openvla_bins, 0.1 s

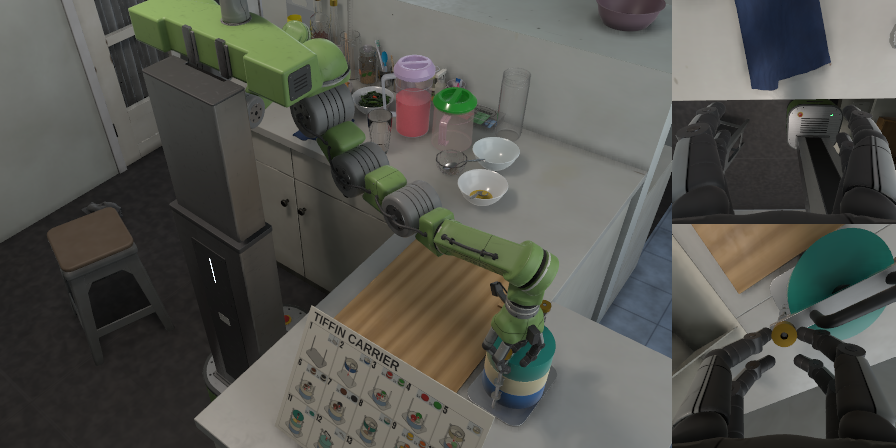R 344 264 1261, 4 75 66, 92 -28 26, 25, tips 18 -20 147, 18 21 147, -18 19 147, -18 -19 147. L -111 -392 2122, 4 75 66, 75 42 -52, 126, tips 18 74 147, 18 -74 147, -18 -74 147, -18 74 147. Base. Camera 1253, -5 -75 -66

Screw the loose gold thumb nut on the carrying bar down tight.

128 128 128 128 128 129 21 128 131 127 128 124 127 128 128 127 128 128 127 128 128 128 128 128 128 255 128 128 128 128 128 128 128 128 128 128 128 128 128 128 128
